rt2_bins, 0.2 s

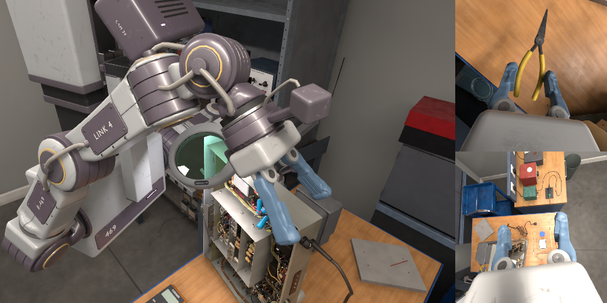R 514 -182 630, 69 -14 -71, -20 -98 0, 72. L 406 458 113, 58 11 -81, 19 -98 0, 43. Base. Camera 527 -430 841, -34 78 -53, 90 42 5

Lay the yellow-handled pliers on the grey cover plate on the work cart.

0 128 128 128 128 128 128 0 128 128 128 128 128 128 139 123 143 118
